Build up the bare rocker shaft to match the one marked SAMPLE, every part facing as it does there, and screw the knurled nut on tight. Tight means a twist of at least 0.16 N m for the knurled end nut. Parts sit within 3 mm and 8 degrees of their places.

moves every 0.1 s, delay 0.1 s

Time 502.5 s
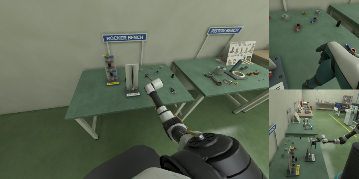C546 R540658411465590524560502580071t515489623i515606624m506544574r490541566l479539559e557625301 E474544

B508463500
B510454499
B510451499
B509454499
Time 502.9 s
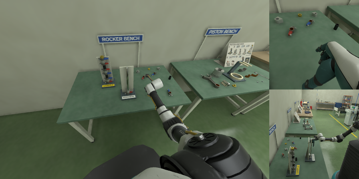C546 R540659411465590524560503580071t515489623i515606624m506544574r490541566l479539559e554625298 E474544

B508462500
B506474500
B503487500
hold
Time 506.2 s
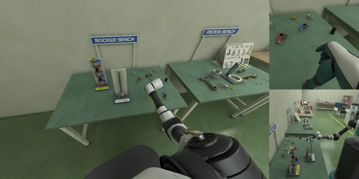C546 R540659411465590524560503580071t515489623i515606624m506544574r490541566l479539559e556625300 E474544

R516501498499492499500
R528503498499486499500
R537505497499481499500
R547506494499477498500
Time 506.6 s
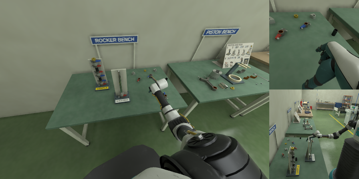C546 R548660410463591517548503588071t515489623i515606624m506544574r490541566l479539559e563623300 E474544

R552507490498476497500
R554505486499476497500
R551502484501477497500
R543500485502481498500
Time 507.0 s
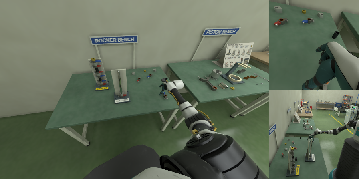C546 R571664405464593502512503599071t515489623i515606624m506544574r490541566l479539559e586610299 E474544

R533500488502486498500
R520502491502491498500
R510503494502495499500
R504502497
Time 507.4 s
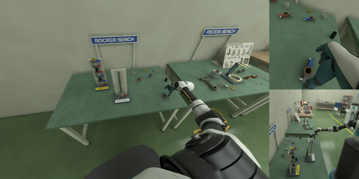C546 R581665402466594499497500600071t515489623i515606624m506544574r490541566l479539559e592605299 E474544

hold
hold
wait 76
R499499498
R498504498500499500500
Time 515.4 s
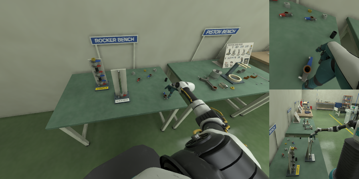C546 R582666402466594499497500600071t515489623i515606624m506544574r490541566l479539559e592605299 E474544

R497510499
R496515499499499500500
R495517499
R496514499
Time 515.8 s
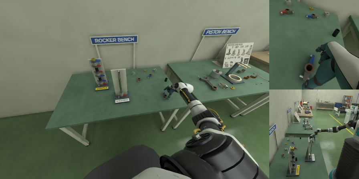C546 R581672402466594498495501600071t515489623i515606624m506544574r490541566l479539559e588608301 E474544

R497511498
hold
R499500498
hold
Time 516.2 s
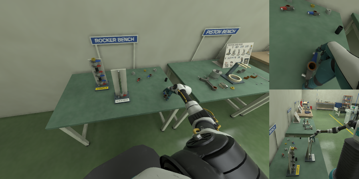C546 R580676402466594498495501600071t515489623i515606624m506544574r490541566l479539559e585609302 E474544

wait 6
Rt500510502i500490502
hold
Rt500509501i500491501
Rt500501500i500499500
Rt500507501i500493501m500500499
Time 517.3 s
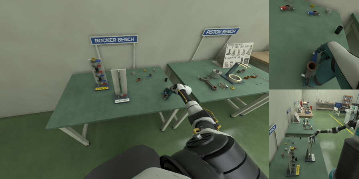C546 R581676402466594498495501600060t515496624i515597625m506544574r490541566l479539559e585609302 E474544

Rt501514502i501485502m500500497r500500497l500500498
Rt500521502i501479502
Rm500500497r500500497l501500497
Rt500521501i501479501m500500497r500500497
Rt501521501m500500497l501501498
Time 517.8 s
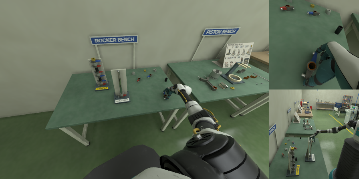C546 R580676402466594498495501600058t515497625i515596626m506544571r490541563l479540557e585609302 E474544

Rm500500497r500500497l500500498
hold
Rm500500497r500501497l500500498
R499495499
R499488499m500500497r500501497l500501498
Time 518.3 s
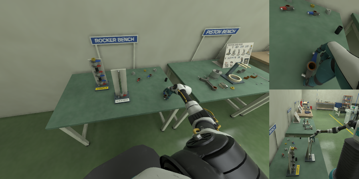C546 R580676402466594498495501600057t515497625i515596625m506544566r490541559l479540553e585609302 E474544

R497480499
R490471501500502500500
R480466503500504500500m500501499r499501499l500501499
R466464505501507500500
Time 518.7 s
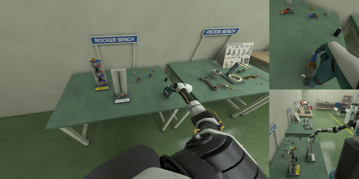C546 R578668402466594498497501600057t515497625i515596625m506544564r490542557l478541552e590607299 E474544

R455465505501510500500
R449466503503511501500
R448464501505511502500
R449464497506512503500
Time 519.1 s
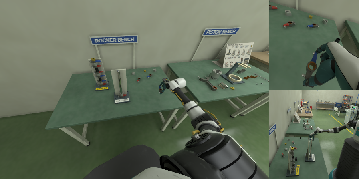C546 R560654404466594506511497599058t515497625i515596625m506545563r489542556l478542551e586613296 E474544

R451464493507513503500
R453464488507513503500
R456465485507512503500
R464471483505511502500
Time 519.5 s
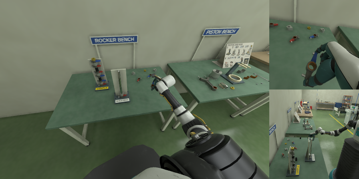C546 R540639402464591522529489595058t515497625i515596625m506545563r489542556l478542551e574623293 E474544

R473479483503509501500
R482487486501506500500
R490493490500503500500
hold
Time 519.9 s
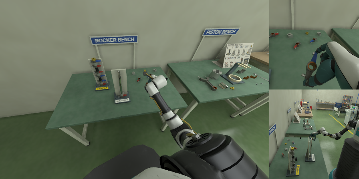C546 R531632396466589529540486591058t515497625i515596625m506545563r489542556l478542551e565628292 E474544

R499498497
hold
hold
B499502500
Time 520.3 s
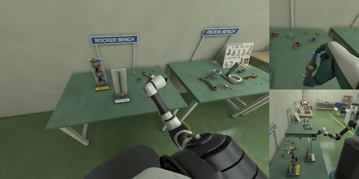C546 R530632395466589529541486590058t515497625i515596625m506545563r489542556l478542551e563628291 E474544

B495511500
B490523499
B485535499
B482541499
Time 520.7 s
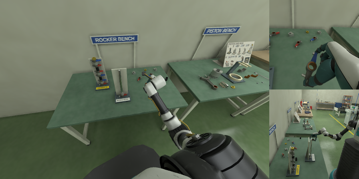C547 R529633394466589529541487590058t515497625i515596625m506545563r489542556l478542551e561628289 E474544

B483540499
B486532499
B491520499
hold
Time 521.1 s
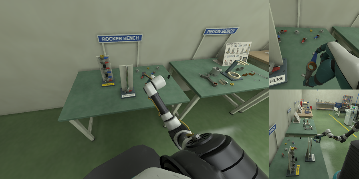C546 R530631396466589530540485590058t515497625i515596625m506545563r489542556l478542551e565629293 E474544

hold
hold
hold
hold
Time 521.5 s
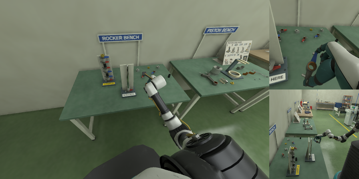C547 R530633395466589529541487590058t515497625i515596625m506545563r489542556l478542551e563628290 E474544

R492493496500504502500
R489490499498508504500t502521501r500501499
R484477503498512505500
R481462508497516505500
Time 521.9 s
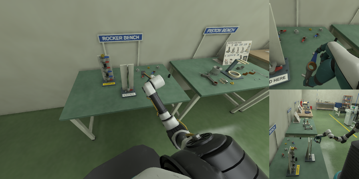C546 R528631395465589530546488588058t515497625i515596625m506545563r489542556l478542551e559629292 E474544

R480448513496519504500
R480440517495520504500
R478439521493523504500
R474443523490526505500
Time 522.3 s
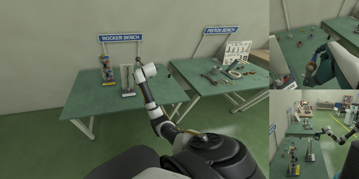C546 R520613400467588534567497574058t515497625i515596625m506545563r490543556l478542551e536623305 E474544

R467453521490525503500
R463464516491523501500
R461474510494520499500
R461480506496517496500
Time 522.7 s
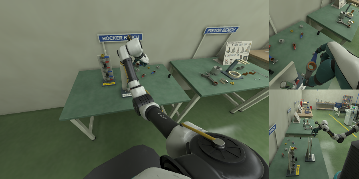C546 R506593410476592531590509542058t515497625i515596625m506545563r490543556l478542551e508592322 E474544

R464488502498513494500
R467493500500510494500
R475499498501507495500
R483503497501504497500
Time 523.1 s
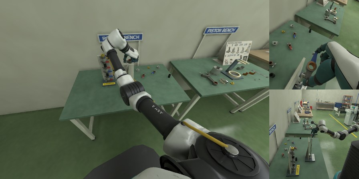C546 R494589411488594532596503526058t516497625i515596625m506545563r490543556l478542551e499580322 E474544

R491503497501502498500
hold
hold
hold
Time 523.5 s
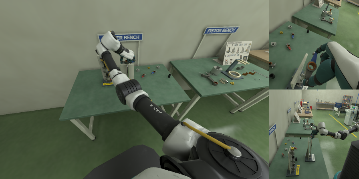C546 R489591411493594534597500522058t516497625i515596625m506545563r490543556l478542551e496578321 E474544

R501503499
R502508500499499500500
R502509500
R501506500
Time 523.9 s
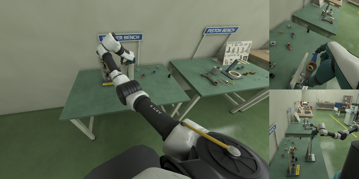C546 R490594411493594532597500523058t516497625i515596625m506545563r490543556l478542551e497579321 E474544

R500505499
R499504498
R499504498
R500503498
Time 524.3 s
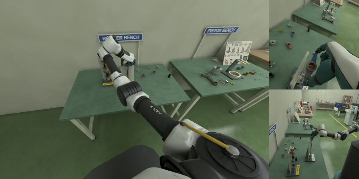C546 R490597412492594533597500523058t515497625i515596625m506545563r490543556l478542551e497581320 E474544

R500501498
R500499498
hold
hold
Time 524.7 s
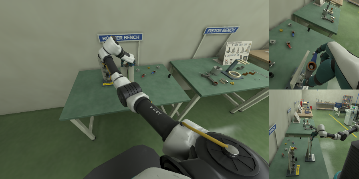C546 R490598412492594533597500523058t515497625i515596625m506545563r490543556l478542551e497582320 E474544

R500504498
R500510498502500501500
R500515497509500502500t500521501
R500516496517500504500
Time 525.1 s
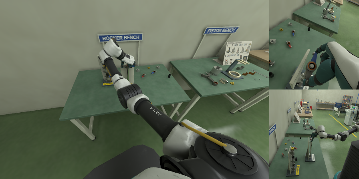C546 R490602412491592537597500523058t515497624i515595625m506545563r490543556l478542551e498587318 E474544

R500525494518500504500
R500535495515500503500
R500547497509501502500
R500555498
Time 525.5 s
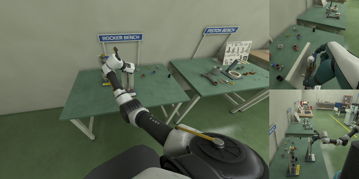C546 R490613411487583555597500523058t515497624i515596625m506545563r490543556l478542551e499601311 E474544

R500560498501500500500
R500560498
R500558498
R500553498
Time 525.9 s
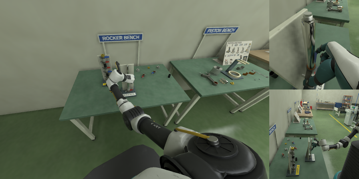C546 R490638411487582556597500523058t515497624i515596625m506545563r490543556l478542551e503610306 E474544

R500544498
R500531498
R499520498
R500511498
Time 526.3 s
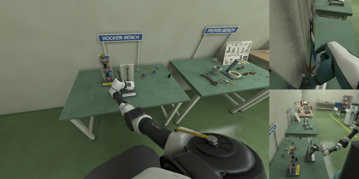C546 R490656411487582556597500523058t515497624i515596625m506545563r490543556l478542551e504611305 E474544

R500503498
hold
hold
R500499499t499515501i500484501
Rt500505501i500495501
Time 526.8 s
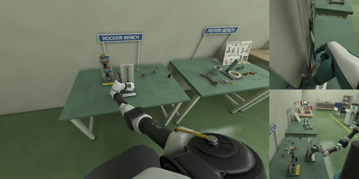C546 R490658411487582556597500523058t516497624i515596625m506545563r490543556l478542551e504611306 E474544

Rt500499500i500501500
Rt500497500i500503500
Rt500496500i500504500
Rt499492498i500508498m500499505r500498504l500498504
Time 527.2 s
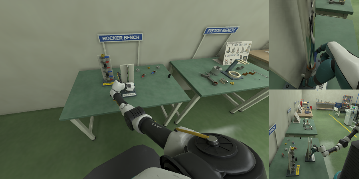C546 R490658411487582556597500523063t516494624i515599625m506545563r490543556l478542551e504611306 E474544

Rm500498507r500499504l500499503
Rt499497499i500503499m500498508r500498507l501498506
Ri500501500m500500506l501500503
Rr500500504l500500503
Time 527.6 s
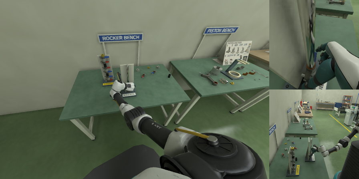C546 R490658411487582556597500523072t515487623i515606623m506543570r490541560l478540555e504611306 E474544

Rm500501502r500500502l500500502
Rr500500502
Rm500500501
Rr500500502l501500501
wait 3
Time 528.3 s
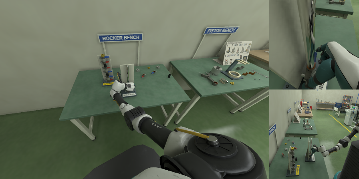C546 R490658411487582556597500523071t515488623i515606624m506544574r490541566l479540559e504611306 E474544

hold
R499497498
R500493493
R502489486
R506483478
R512481474500501500500t500510502i500495502
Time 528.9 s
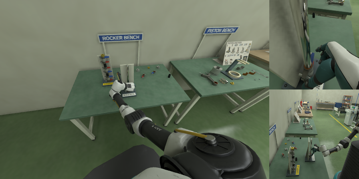C546 R491655408487582556597500523071t515488623i515606624m506543574r490541566l479540559e505614303 E474544

R530488482499503499500t500517502i500489502
R548497494499505499500t500515501i500489501
R559504502499506498500t500510500i500488500
R561505504499507499500t500509499i500490499
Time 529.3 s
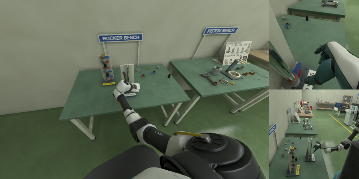C546 R505652403490582556598500519050t515504625i515594626m506543574r490541566l479540559e511622297 E474544

R561505503500506499500t500512500i500488500
R561504503500505499500t500511500i500488500
R562504502500505498500t500502500i500496500
R562503503500504498500t501507499i501492499m500500498r500500498l500500499
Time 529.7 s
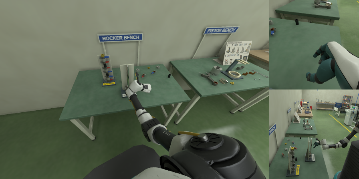C546 R535655405496583556600498510030t515516625i515579625m506543574r490541566l479540559e531627299 E474544

R561503503501504499500t500502500i500497500m500500501r500499500l500499500
R562503503m500500501
R563504502501503500500t500504500i500494500m501500500r501500500
R562504502501503500500t500501500i500499500m500501500r500501500
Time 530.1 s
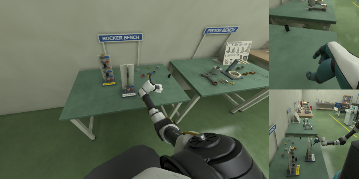C546 R561658407499582557600497505025t515519624i515575625m506543574r490540566l479539559e549627299 E474544

R561504501501503500500t500499500i500501500m499500500
R562504501501503500500t500498500m499500500
R563504500501503501500
R561503499501503501500
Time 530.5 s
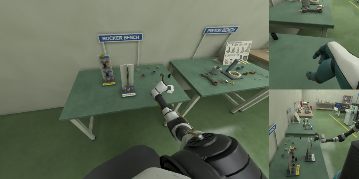C546 R586661408501582558600498501026t515519624i516575625m506544574r490541566l479539559e565623300 E474544

R562502496500503501500
R559500495500503501500
R552498494500503501500
R542496495
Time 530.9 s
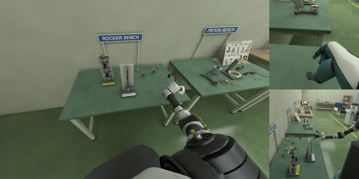C546 R610662408501582558600500497026t515519624i516575625m506544574r490541566l479539559e577616300 E474544

R529495495500502500500
R517496496
R507497497
R502497499500500500500
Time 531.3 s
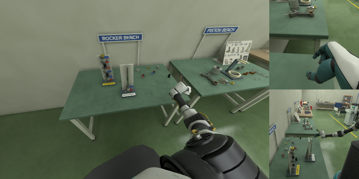C546 R619661407502582558600501495026t515519624i516575625m506544574r490541566l479539559e581614300 E474544

hold
R499498499
B500499500
B502494504
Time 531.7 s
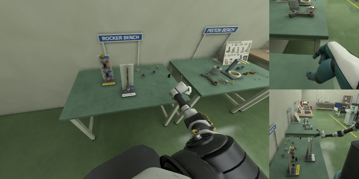C546 R619661407502582558600501495026t515519624i516575625m506544574r490541566l479539559e581614300 E474544

B504485510
B507475517
B511464523
B514456529
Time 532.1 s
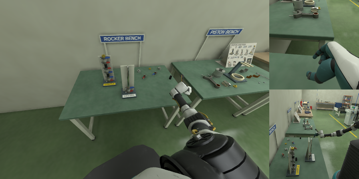C546 R620660408502581558600501495026t515519624i516575625m506544574r490541566l479539559e582614300 E474544

B516450533
B517446536
B517444537
B517445537
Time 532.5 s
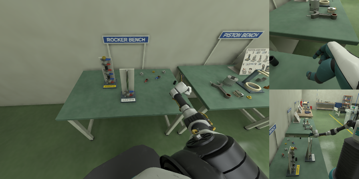C546 R619661407502582558600501495026t515519624i516575625m506544574r490541566l479539559e581614300 E474544

B517448535
B515452532
B513458528
B510467522
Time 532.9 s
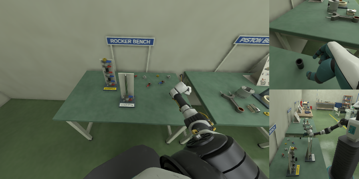C546 R619661406502582557600501495026t515519624i516575625m506544574r490541566l479539559e581614299 E474544

B507478515
B503488508
hold
hold
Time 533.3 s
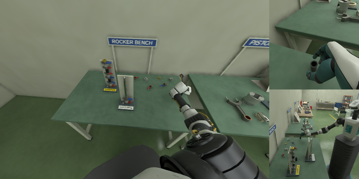C547 R618661406502582557600501495026t515519624i516575625m506544574r490541566l479539559e581614298 E474544

hold
hold
hold
hold
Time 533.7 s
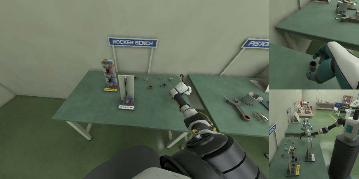C546 R619661407502582558600501495026t515519624i516575625m506544574r490541566l479539559e581614300 E474544

hold
hold
R502502497
R506508496t500501500
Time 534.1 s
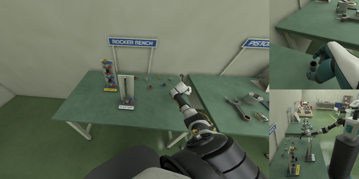C546 R620662407502582558600501495026t515519624i516575625m506544574r490541566l479539559e581614300 E474544

R508513495500501499500t500507499i500495499l500501500
R508515496t500502500i499497500
R505516498500501500500t500507499i500493499m501500499r500500499
R502514501t500499500i500501500m500500501r500499500
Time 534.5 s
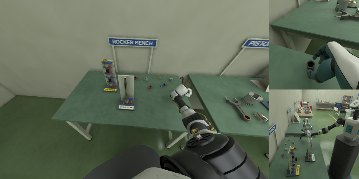C546 R623668406503582557600500494020t515523624i515572625m506543574r490541566l478539559e578614301 E474544

R500512502t500498500i500501500m500500501
R499508501r500500501
R499503500
hold
